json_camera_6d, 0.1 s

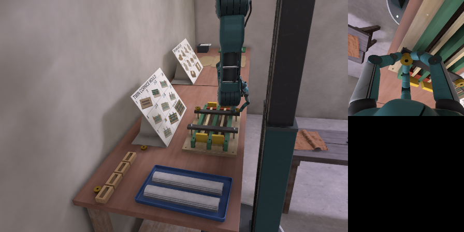R 331 -36 1302, 7 88 46, -95 -8 29, 22, tips 0 -19 151, 17 10 152, -16 9 151. Base. Camera 701, -8 -88 -47
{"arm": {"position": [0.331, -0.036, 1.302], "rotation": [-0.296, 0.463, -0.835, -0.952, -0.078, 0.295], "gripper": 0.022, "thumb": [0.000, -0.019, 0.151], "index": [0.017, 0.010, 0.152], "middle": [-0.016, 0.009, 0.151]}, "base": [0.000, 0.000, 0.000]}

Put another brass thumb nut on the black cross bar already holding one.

{"arm": {"position": [0.330, -0.037, 1.302], "rotation": [-0.283, 0.468, -0.837, -0.956, -0.071, 0.284], "gripper": 0.007, "thumb": [0.000, -0.012, 0.148], "index": [0.006, 0.005, 0.146], "middle": [-0.006, 0.005, 0.146]}, "base": [0.000, 0.000, 0.000]}
